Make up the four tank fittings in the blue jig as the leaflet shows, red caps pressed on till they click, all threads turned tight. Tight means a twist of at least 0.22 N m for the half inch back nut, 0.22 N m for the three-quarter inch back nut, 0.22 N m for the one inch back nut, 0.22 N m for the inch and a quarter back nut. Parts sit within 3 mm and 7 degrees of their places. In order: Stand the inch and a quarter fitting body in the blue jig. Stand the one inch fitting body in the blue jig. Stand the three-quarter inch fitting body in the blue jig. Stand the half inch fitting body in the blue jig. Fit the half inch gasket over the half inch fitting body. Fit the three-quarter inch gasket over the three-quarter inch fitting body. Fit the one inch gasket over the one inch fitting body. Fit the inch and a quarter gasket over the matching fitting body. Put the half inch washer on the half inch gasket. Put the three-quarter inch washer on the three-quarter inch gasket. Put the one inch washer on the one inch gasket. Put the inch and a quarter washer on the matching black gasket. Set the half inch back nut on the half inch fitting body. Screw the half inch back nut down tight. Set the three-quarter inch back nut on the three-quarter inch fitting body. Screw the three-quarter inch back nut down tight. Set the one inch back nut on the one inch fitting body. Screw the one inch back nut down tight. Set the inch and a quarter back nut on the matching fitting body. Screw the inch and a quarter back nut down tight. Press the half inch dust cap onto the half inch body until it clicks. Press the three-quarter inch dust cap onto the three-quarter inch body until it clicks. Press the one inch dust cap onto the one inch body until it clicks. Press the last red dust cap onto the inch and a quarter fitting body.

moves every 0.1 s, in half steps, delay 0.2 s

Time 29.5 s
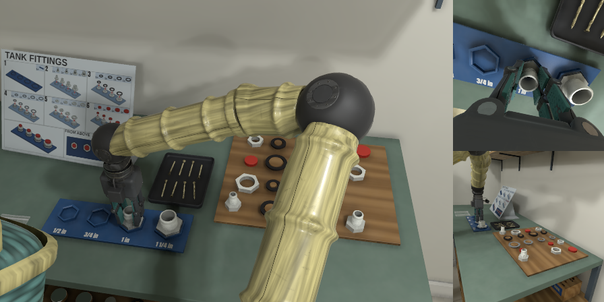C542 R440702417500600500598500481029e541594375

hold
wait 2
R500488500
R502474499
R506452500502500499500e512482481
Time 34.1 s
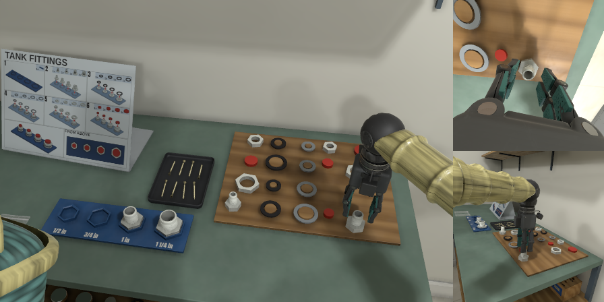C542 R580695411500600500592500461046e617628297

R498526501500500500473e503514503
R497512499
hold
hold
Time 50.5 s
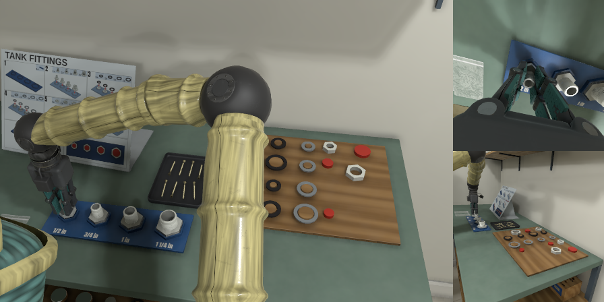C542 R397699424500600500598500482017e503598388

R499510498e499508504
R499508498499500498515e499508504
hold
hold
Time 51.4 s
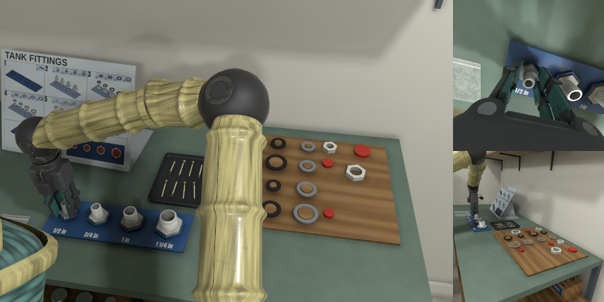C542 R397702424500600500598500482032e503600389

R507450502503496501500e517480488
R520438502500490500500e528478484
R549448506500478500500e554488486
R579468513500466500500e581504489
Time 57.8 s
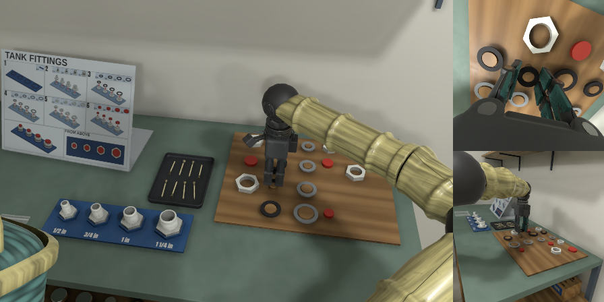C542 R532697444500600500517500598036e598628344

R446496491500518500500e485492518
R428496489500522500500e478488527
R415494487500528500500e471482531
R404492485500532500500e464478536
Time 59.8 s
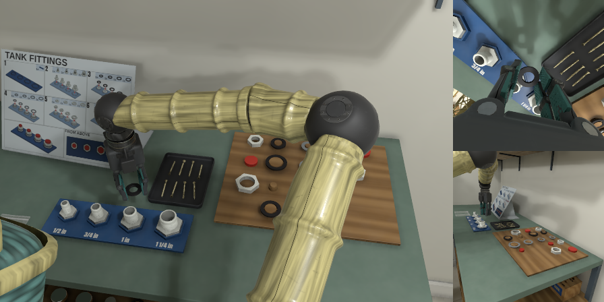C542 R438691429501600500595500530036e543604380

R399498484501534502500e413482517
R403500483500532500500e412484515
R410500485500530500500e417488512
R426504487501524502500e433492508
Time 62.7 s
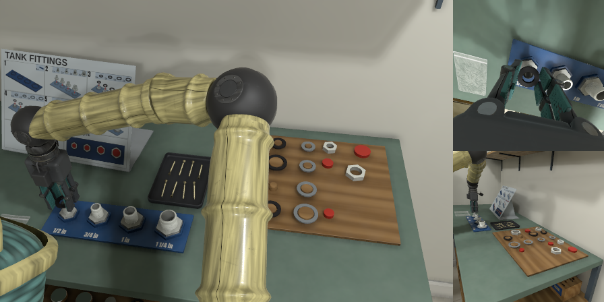C542 R398695424500600500598500483036e506599388

hold
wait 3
R499502503
R499504503
R499504503
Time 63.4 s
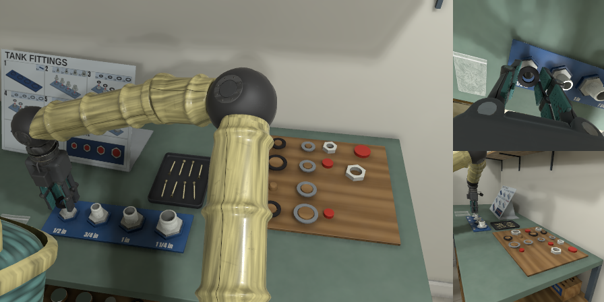C542 R398695424500600500598500483036e506599388

R499504503
R498504501
R500506500
R500506500
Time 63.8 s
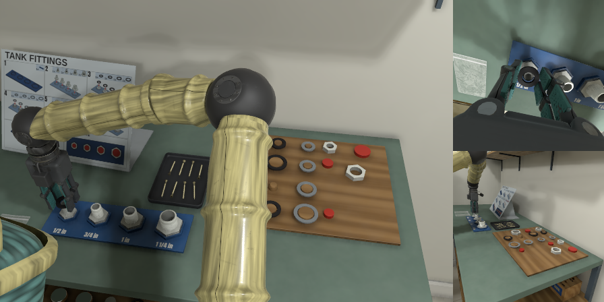C542 R398696424500600500598500483036e505599388

R500504500
hold
hold
hold
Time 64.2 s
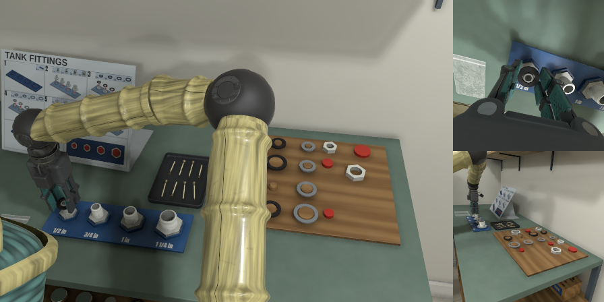C542 R398697425500600500598500483036e505600389

R499502498
R499504498
R499508498
R500512500
R500514500e498510505
R500516500e498512507
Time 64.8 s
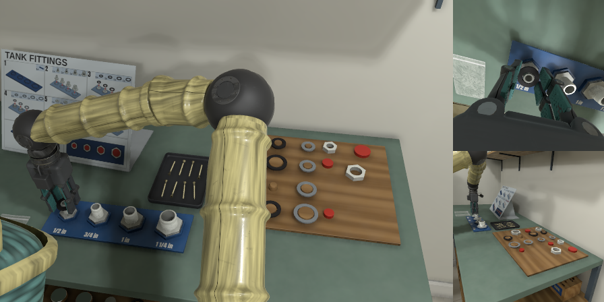C542 R397698424500600500598500483036e505600389

R502516499e498510505
R502516499500500500515e498508505
R500510500e497506503
Re498502501
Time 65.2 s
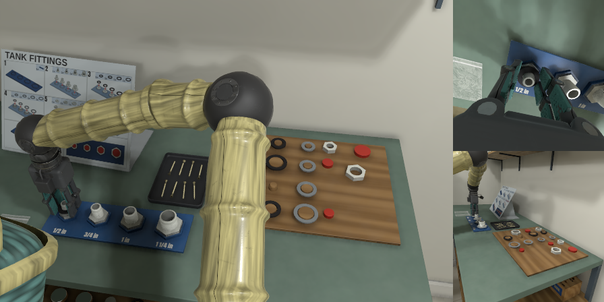C542 R397701424500600500598500483036e505602390

hold
hold
hold
hold
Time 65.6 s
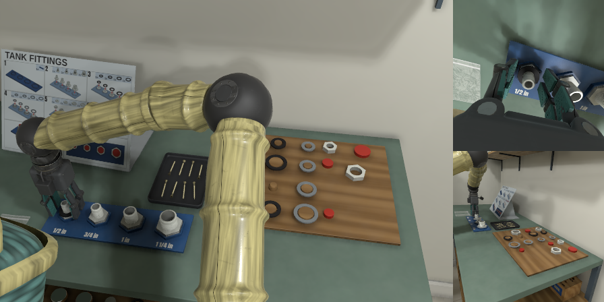C542 R397703424500600500598500483051e504603390

R499488498
R502474499
R505452502502498499500e511482490
R515438506499494498509e521480486
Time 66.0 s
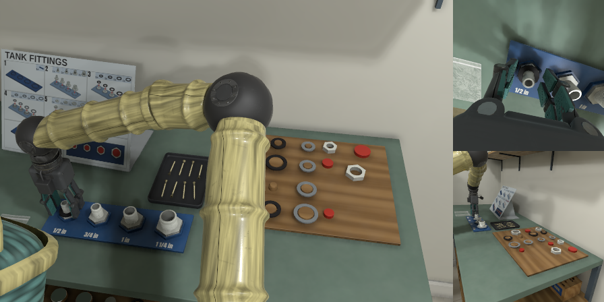C542 R397701424500600500598500483051e504602390

R540446518500482500500e542488488
R568466532500472500500e565502492
R588484540500468500500e578516494
R592494540500466500500e580522493
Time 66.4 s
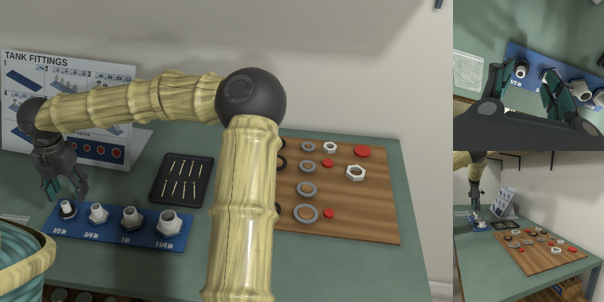C542 R404690427500600501600500492060e510598387

R592498540499464498500e578526492
R593498542499462498500e573526492
R591500543500462500500e570524489
R593498542500464500500e569524487
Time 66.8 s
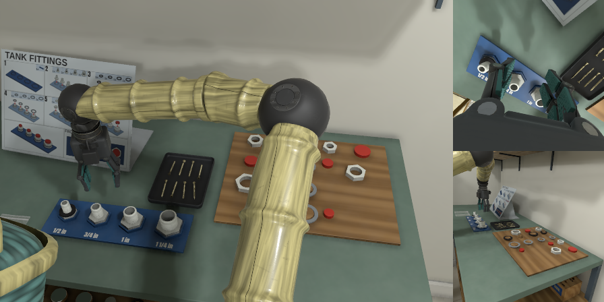C542 R424688436500600500598500518060e527603386

R592498540499464498500e565526486
R590498541501464497500e561526485
R591498543502464499500e557524482
R593498542500464500500e555526483
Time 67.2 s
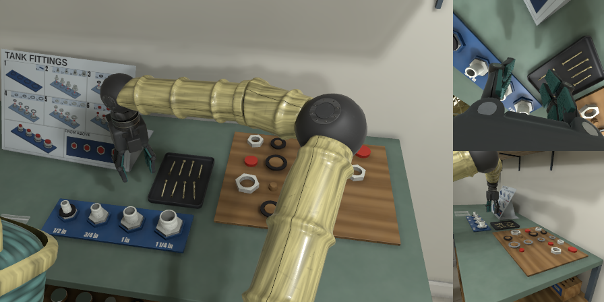C542 R444688445500600500589500545060e543608383

R593498542499464498500e551524482
R592498540499464498500e547520482
R590498541502464499500e547524482
R590498541502464499500e543524483
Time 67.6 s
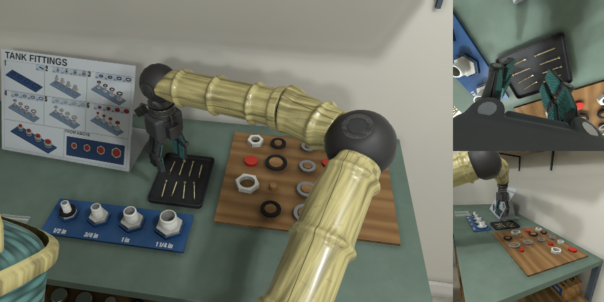C542 R464688454500600500574500567060e555614379

R593500542499464498500e538522483
R593498542499464498500e535520484
R592500540502466499500e533520484
R593504542502468499500e529520486
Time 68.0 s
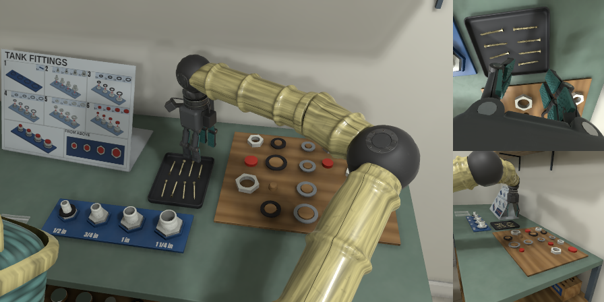C542 R485688463500600500553500585060e565619375

R593508542499472498500e524522490
R593512544499474498500e519522493
R593516542502478499500e519522493
R593522542502482499500e517524494
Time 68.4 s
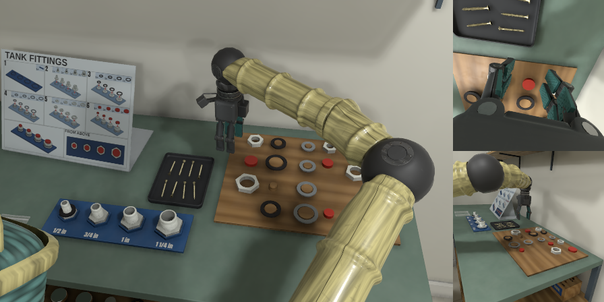C542 R505689472500600499532501595060e571624372

R595526541502486499500e514524497
R590530541501490497500e509526501
R580530536501494497500e506528504
R565526530
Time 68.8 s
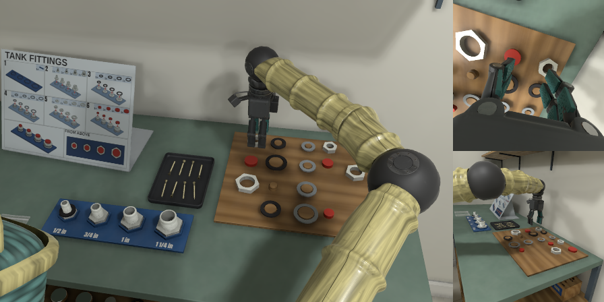C542 R526694481500600500519500598060e575629371

R546520522
R528512514
R511504507
R503500501500500500500
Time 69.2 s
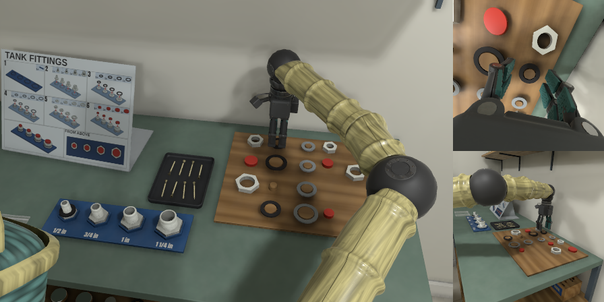C542 R539699487500600500517500598060e575634372

hold
hold
hold
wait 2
R496498501
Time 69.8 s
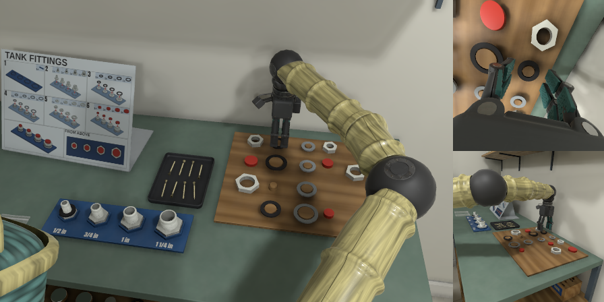C542 R540700487500600500517500598060e575635372

hold
hold
hold
R497512499
R497524499
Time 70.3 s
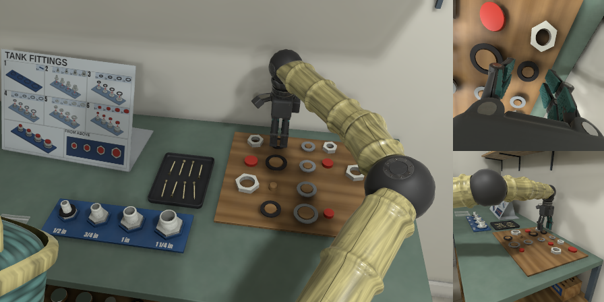C542 R540700487500600500517500598060e575635373

R497532499
R497528499e504518501
R497518499
hold
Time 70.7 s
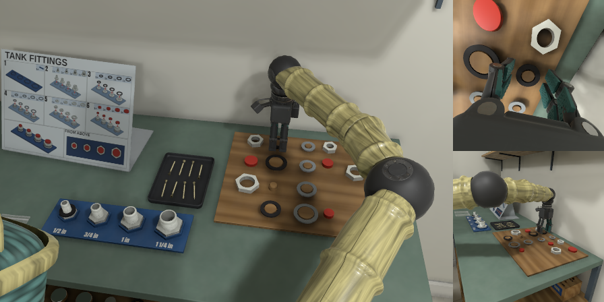C542 R540705487500600500517500598060e575636373

hold
R497498499500500500481
hold
hold
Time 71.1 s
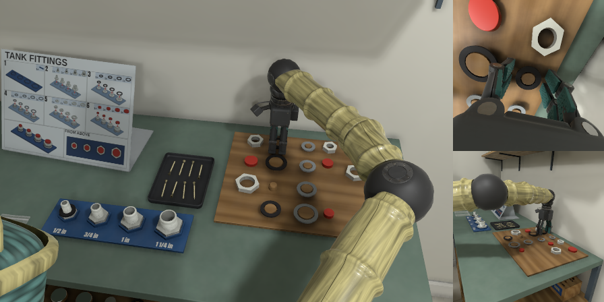C542 R539706487500600500517500598060e575638373

hold
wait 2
R500498500500500500504
hold
hold
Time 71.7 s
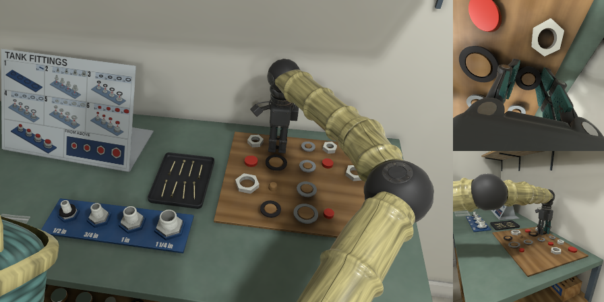C542 R539706487500600500517500598043e575638373

R500498500500500500496
hold
hold
R498500501
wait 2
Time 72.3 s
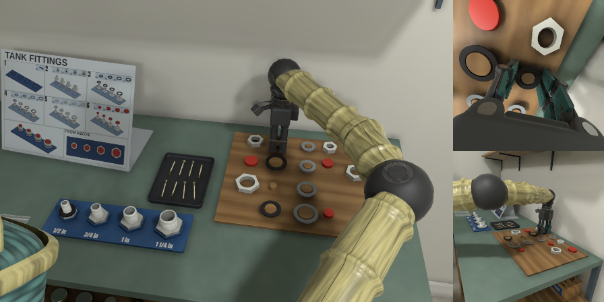C542 R540706487500600500517500598047e575638373

hold
hold
R500478500
R499458498
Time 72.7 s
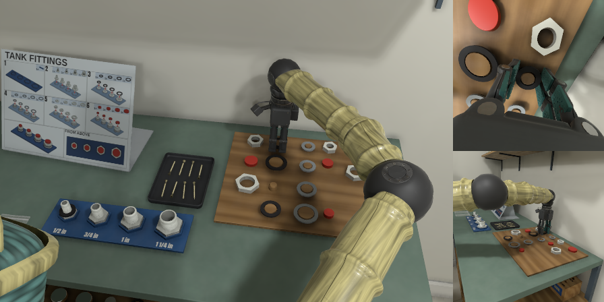C542 R540706487500600500517500598043e575638373

R497454499
R497468499
R498484501
hold
